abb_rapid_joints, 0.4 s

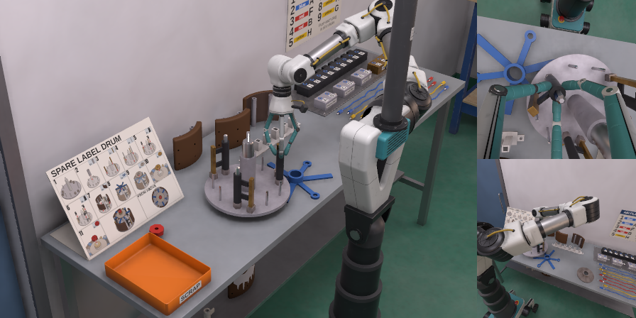R joints 119 49 -124 130 108 -64 3, 418 -146 165, -14 15 -98, 39 92 8, 21, tips 0 -16 199, 14 8 199, -16 10 199. Torso joints 401. Base. Camera -708 1463 1463, 52 -64 -56, -77 -63 1
MoveAbsJ [118.9,49.4,-123.5,130.0,107.9,-64.5,2.6], vmax, fine, tool0;
g_MoveTo 21.1;
Set_thumb [0.0,-15.7,198.9];
Set_index [14.0,8.2,199.5];
Set_middle [-16.2,9.9,199.0];
Set_torso [400.7];
Set_base [0.0,0.0,0.0];

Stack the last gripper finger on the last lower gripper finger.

MoveAbsJ [120.7,49.9,-121.8,130.1,110.5,-66.6,2.2], vmax, fine, tool0;
g_MoveTo 32.1;
Set_thumb [0.0,-22.9,199.0];
Set_index [21.1,12.1,199.6];
Set_middle [-22.3,12.8,199.1];
Set_base [0.0,0.1,0.0];
